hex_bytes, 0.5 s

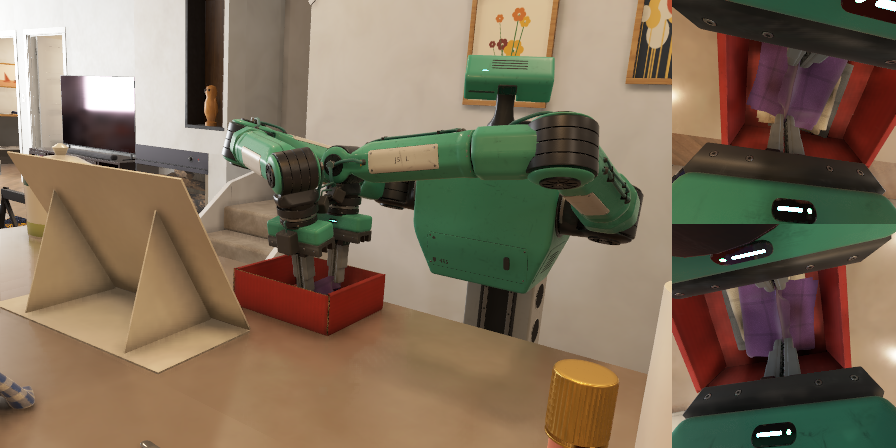R -37 305 944, 13 98 17, 81 -1 -59, 3. L 17 305 1014, -3 100 -4, -81 0 58, 3. Base. Camera 1286, 1 20 98, 100 -6 0

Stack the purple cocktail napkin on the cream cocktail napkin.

7E380387E800800800FFF7FB7F889A7FE7FE81EF4C800800800
